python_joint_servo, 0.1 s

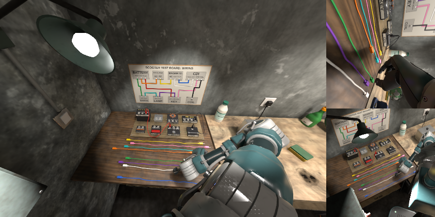R joints -3 75 -61 126 3 -108 93, 184 -432 48, -46 -55 -70, 75 -66 2, 7, tips 14 31 124, 16 62 126, 6 44 74, -10 40 66, -21 40 59. Torso joints 838. Base. Camera 116 -59 717, 58 -47 -66, -63 -77 0
arm.servo_j([-0.050, 1.306, -1.059, 2.202, 0.049, -1.879, 1.631])
arm.gripper.move(0.007)
arm.move_thumb(0.014, 0.031, 0.124)
arm.move_index(0.016, 0.062, 0.126)
arm.move_middle(0.006, 0.044, 0.074)
arm.move_ring(-0.010, 0.040, 0.066)
arm.move_little(-0.021, 0.040, 0.059)
torso.move(0.838)
base.move(0.000, 0.000, 0.000)

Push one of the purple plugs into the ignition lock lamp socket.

arm.servo_j([-0.081, 1.256, -1.081, 2.190, 0.022, -1.909, 1.666])
arm.move_thumb(0.015, 0.031, 0.124)
arm.move_index(0.015, 0.062, 0.126)
